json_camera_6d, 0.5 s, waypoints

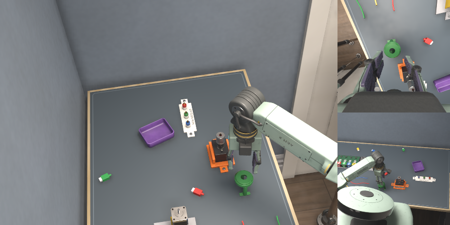R 211 146 1310, 8 68 73, -99 -1 11, 54. Base. Camera 1190, -8 -67 -74
{"arm": {"position": [0.211, 0.146, 1.310], "rotation": [-0.083, 0.737, -0.671, -0.994, -0.009, 0.113], "gripper": 0.054}, "base": [0.000, 0.000, 0.000]}

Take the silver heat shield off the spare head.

{"arm": {"position": [0.168, 0.062, 1.344], "rotation": [-0.741, 0.534, -0.408, -0.667, -0.514, 0.539], "gripper": 0.044}, "base": [0.000, 0.000, 0.000]}
